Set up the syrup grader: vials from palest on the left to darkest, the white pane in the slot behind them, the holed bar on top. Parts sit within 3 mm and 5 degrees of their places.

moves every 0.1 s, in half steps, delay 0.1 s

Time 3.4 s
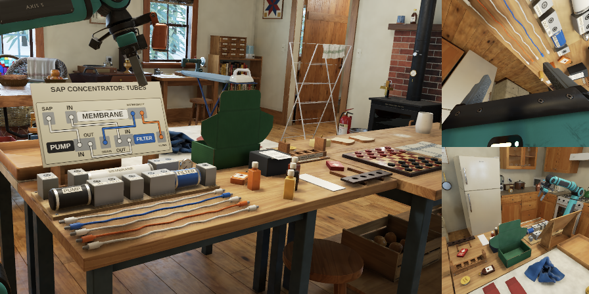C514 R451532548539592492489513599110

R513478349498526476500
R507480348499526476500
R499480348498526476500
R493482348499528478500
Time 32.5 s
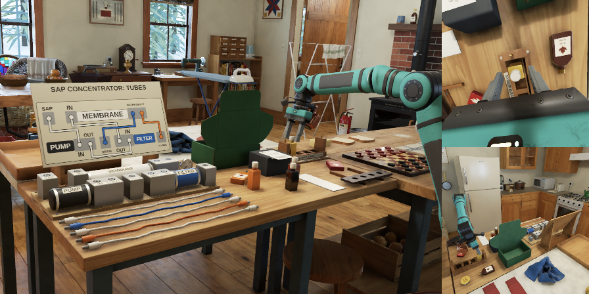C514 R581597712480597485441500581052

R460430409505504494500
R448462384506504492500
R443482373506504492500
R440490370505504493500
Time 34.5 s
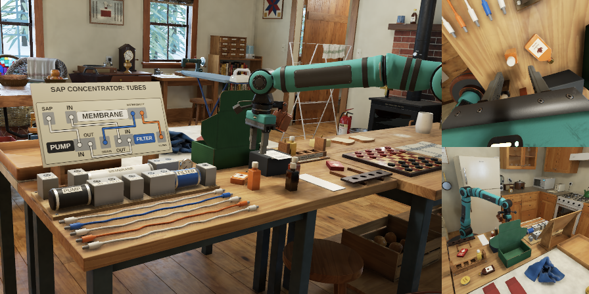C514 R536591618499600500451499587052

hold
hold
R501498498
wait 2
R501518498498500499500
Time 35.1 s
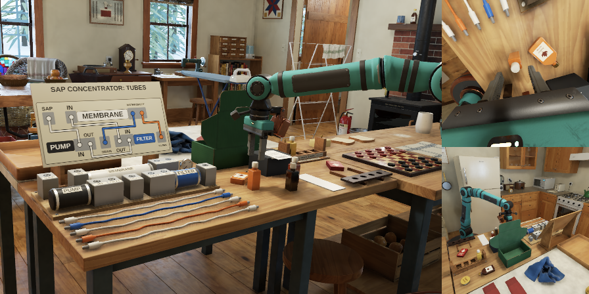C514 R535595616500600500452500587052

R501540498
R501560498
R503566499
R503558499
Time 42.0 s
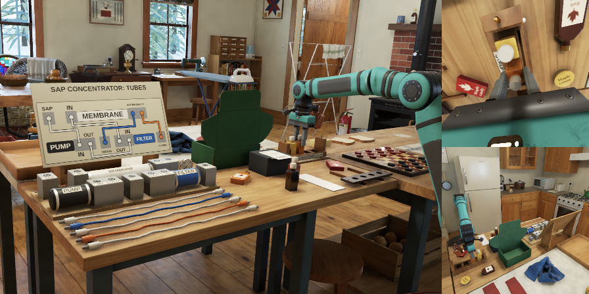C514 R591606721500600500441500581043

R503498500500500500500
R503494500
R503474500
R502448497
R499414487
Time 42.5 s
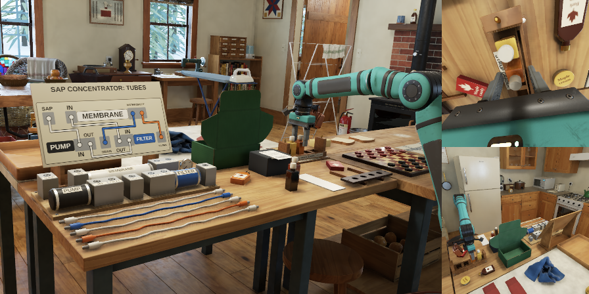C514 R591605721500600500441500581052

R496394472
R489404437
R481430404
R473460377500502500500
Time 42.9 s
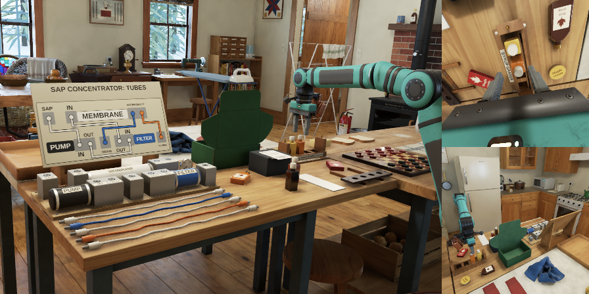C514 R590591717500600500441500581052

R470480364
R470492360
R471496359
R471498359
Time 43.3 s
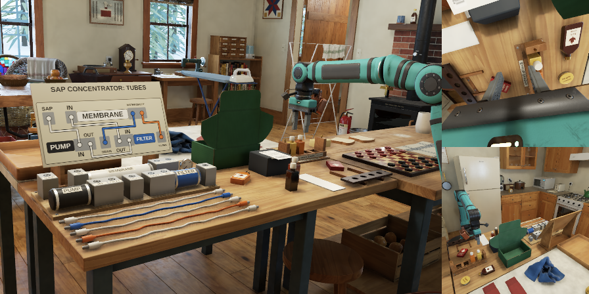C514 R586587697500600501442500581052

R470496359
R471496359
R471496359
R471498359499502502500
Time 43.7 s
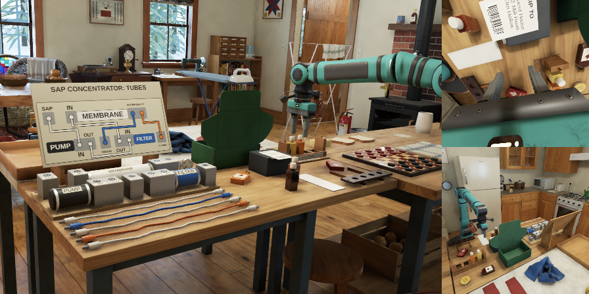C514 R580587674500600501442500581052

R471502359
R473514365
R474528377
R481540409
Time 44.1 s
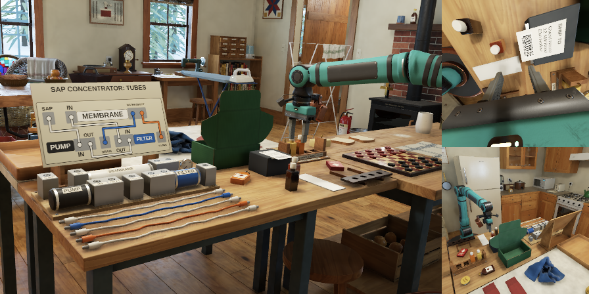C514 R575587651500600501443499582052

R488542443
R497532473
hold
hold
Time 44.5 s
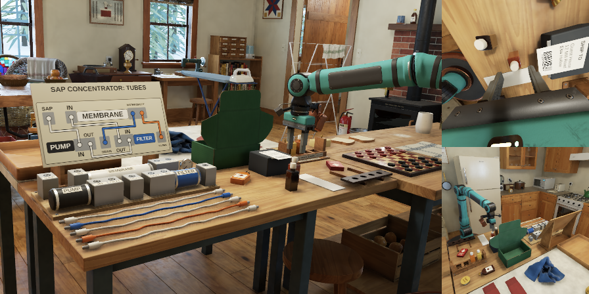C514 R573594640500600500443500582052

hold
hold
R501518498
R501540498500502500500
R501562498
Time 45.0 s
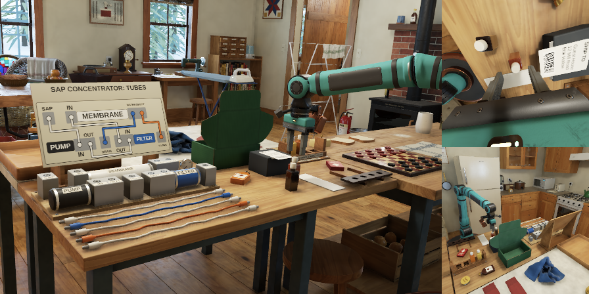C514 R572595639500600500443500582052

R503568500
R503560499
R503548499
R503528499
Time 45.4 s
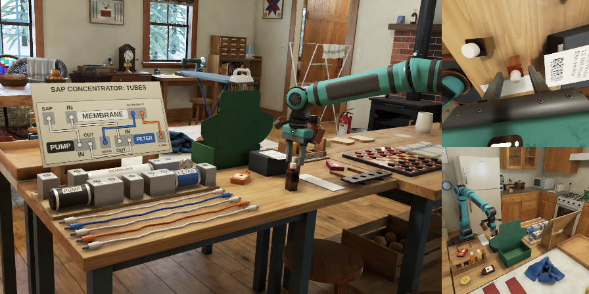C514 R572606639500600500443500582052

hold
hold
hold
hold
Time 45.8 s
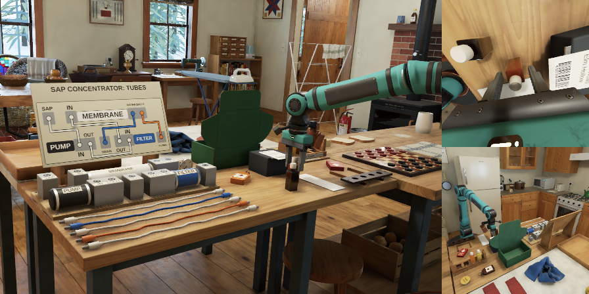C514 R572610639500600500443500582052

R501496498500500500460
R501496498500500500460
R501496498500500500460
R503498499500500500468
hold
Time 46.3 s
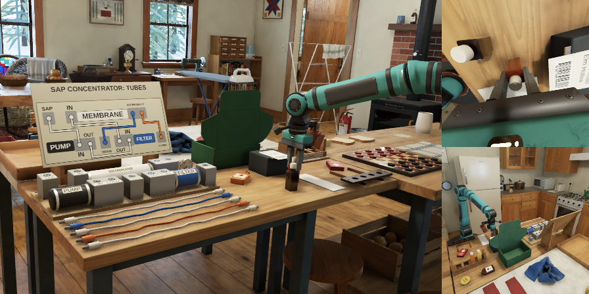C514 R572610639500600500443500582031

hold
R503484499
R503460499
R503426499
R503390499
R506368509
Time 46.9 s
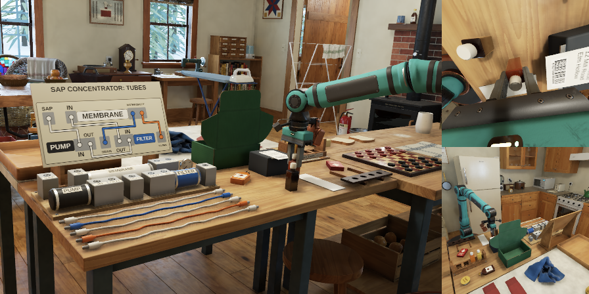C514 R572605639500600500443500582031

R512362528500498500500
R521378558
R532408590
R539440615
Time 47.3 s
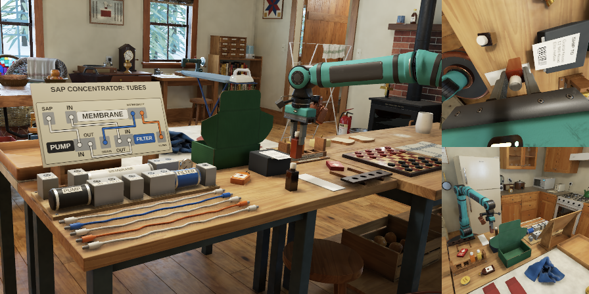C514 R574584643500600500443500582031

R545468631
R547484638
R551494640501498498500
R551496640
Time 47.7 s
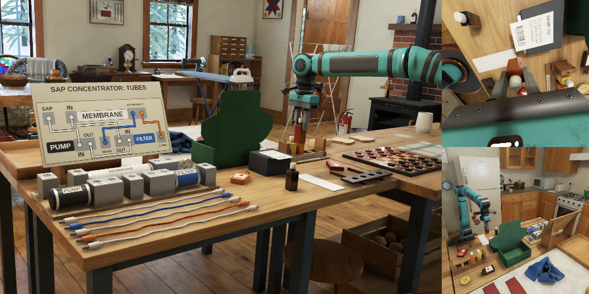C514 R580577663500600499443500582031

R550498641
R550498641
R549498641
R549498641
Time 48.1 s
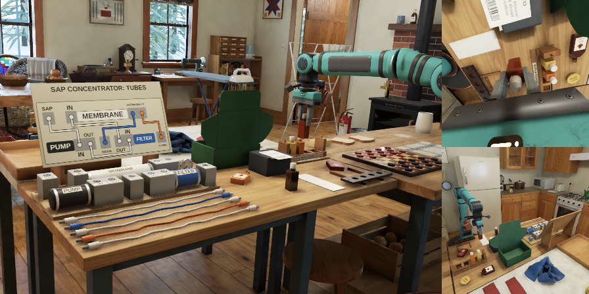C514 R587577686500600499442501581031

R549498641502498501500
R549506641
R550518637
R543546621
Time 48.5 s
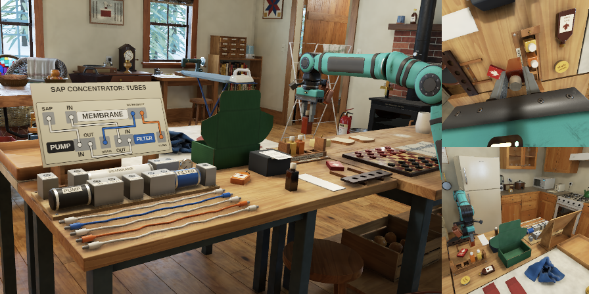C514 R595577709500600500441500581031

R535576595
R524590562500498500500
R514584532
R508560513
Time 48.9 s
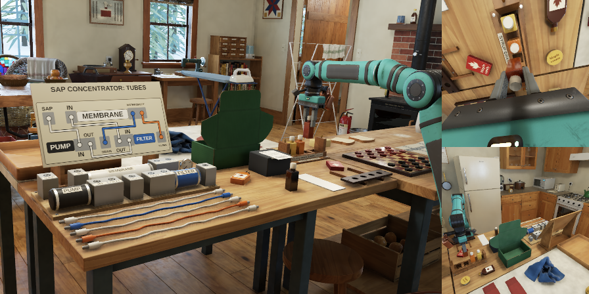C514 R601588726500600500441500581031

R505534504
hold
hold
hold
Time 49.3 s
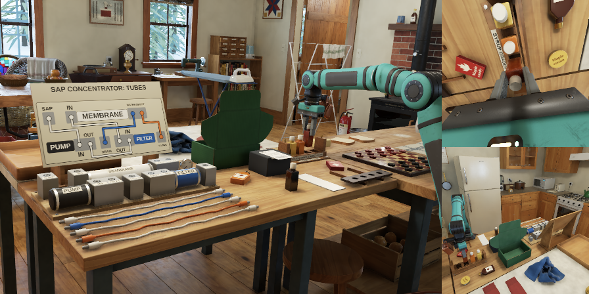C514 R602596728500600500440500580031

R501496498
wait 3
R501496498
hold
hold
R501512498
R502528497
R502534497
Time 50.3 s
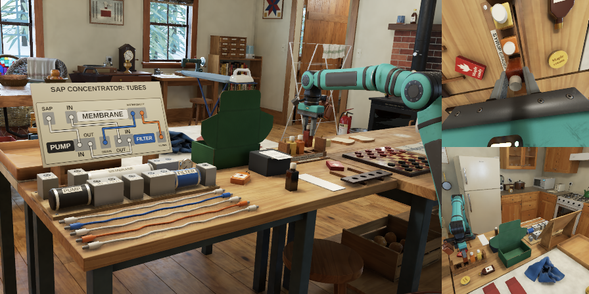C514 R601596728500600500440500580031

R503530500
R503522500
R503520500
R503520500
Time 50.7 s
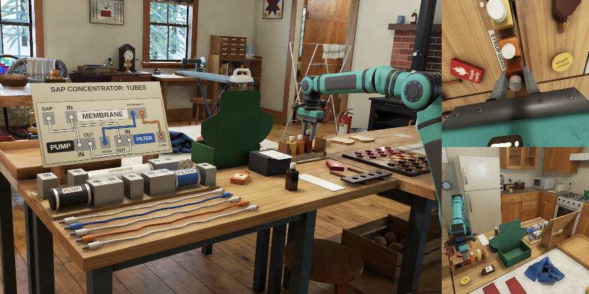C514 R601602728500600500440500580031

R503520500
R503516500
hold
R502500497
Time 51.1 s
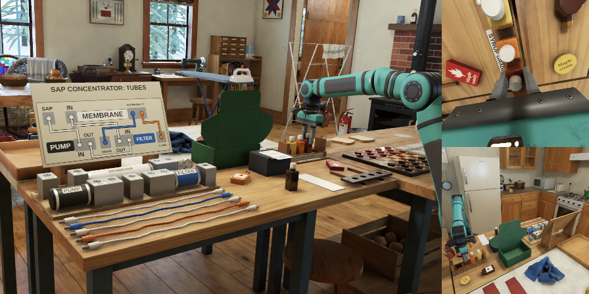C514 R601606728500600500440500580031

hold
hold
hold
R503496500500500500521
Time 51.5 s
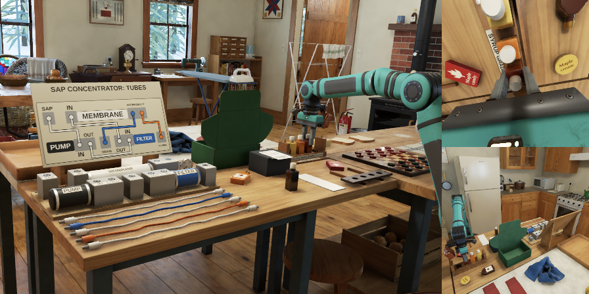C514 R601606728500600500440500580031

hold
hold
hold
R501484498
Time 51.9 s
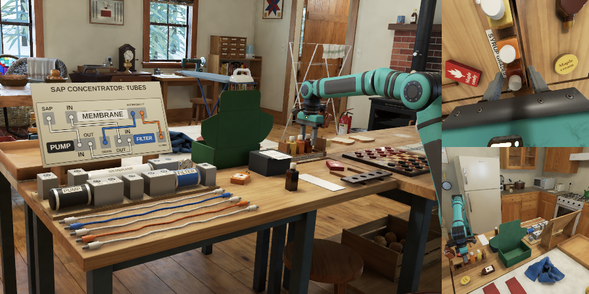C514 R601606728500600500440500580052

R501460498
R499428492500502500500
R497398478
R488396449500504500500
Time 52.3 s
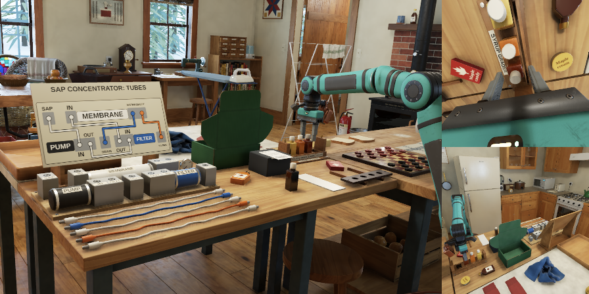C514 R601599727500600500441500581052

R475418412500504500500
R465448381500506500500
R460474363500506500500
R459488356500506500500
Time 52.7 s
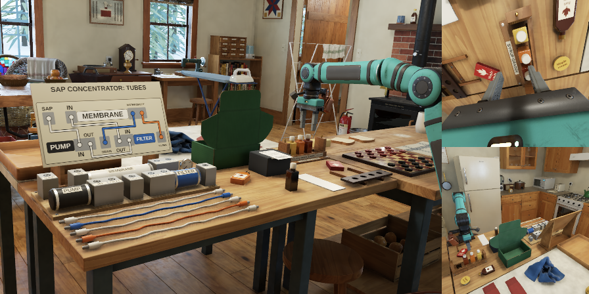C514 R597587714500600500443500582052

R459494355500506500500
R459496354
R458498353499504502500
R457498353499506502500
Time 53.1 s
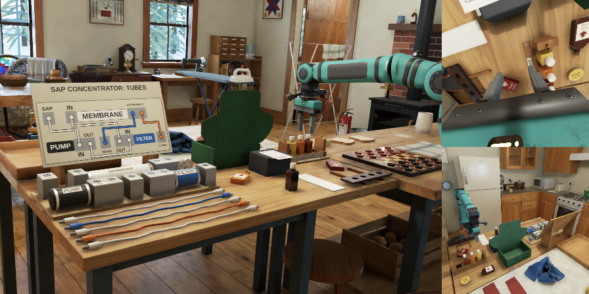C514 R590586690501600500446500584052

R458498354499506502500
R457496355499506502500
R458496354
R457496355500506500500
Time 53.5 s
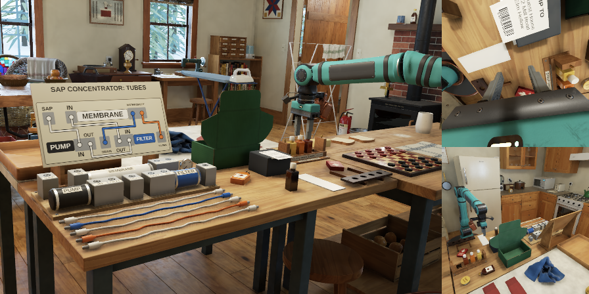C514 R582587667500600500448500586052

R457498353
R458498354500506500500
R458498353497506501500
R459504357497506501500
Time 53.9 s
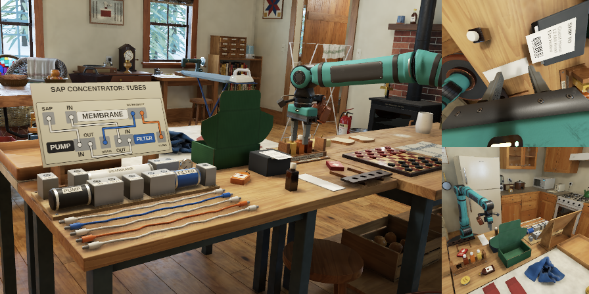C514 R575587643501600501451500587052

R460518363497506501500
R466532386499504502500
R477544420499504502500
R488540453
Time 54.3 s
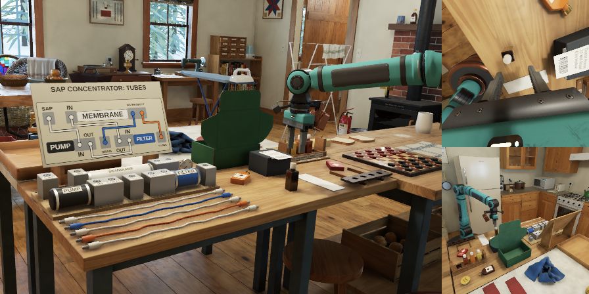C514 R569590622500600500454500589052

R495526479
hold
hold
hold
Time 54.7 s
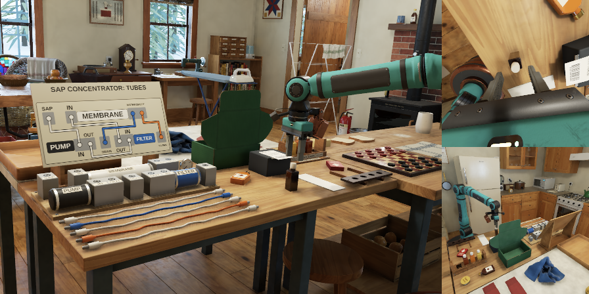C514 R568595619500600500455500589052

hold
R503518499
R503540499500502500500
R503562499
R503568499
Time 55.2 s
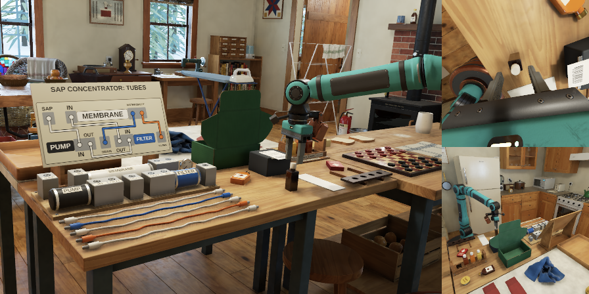C514 R567598619500600500455500589052

R503562499
R503548499
R503528499
hold
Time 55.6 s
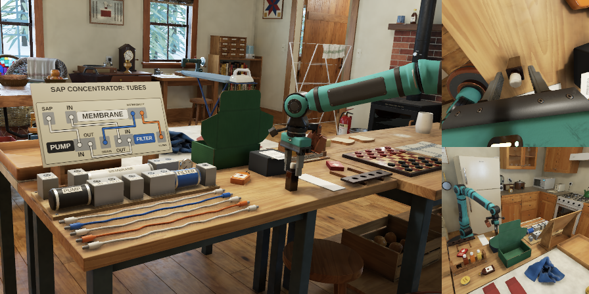C514 R568608619500600500455500589052

hold
hold
hold
R501498498500500500460
R501498498500500500460
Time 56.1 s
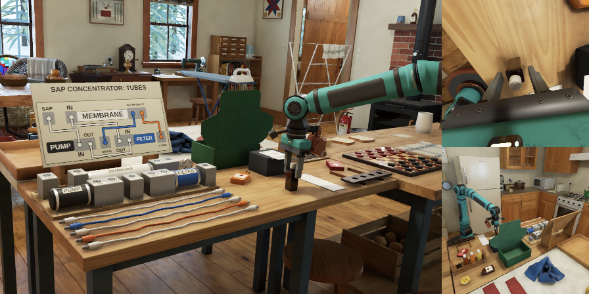C514 R568609619500600500455500589052

R503498499500500500460
R503498499500500500468
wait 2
R503484499
R503462499
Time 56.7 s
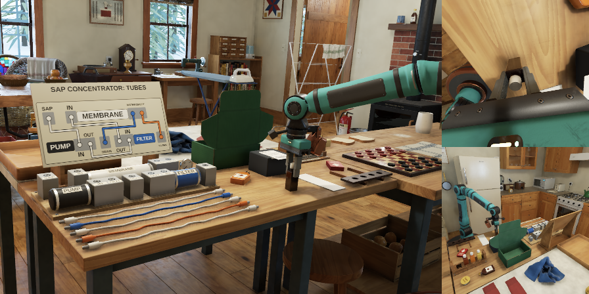C514 R568610619500600500455500589031

R503428499
R503394499500498500500
R504372509500496500500
R512364524
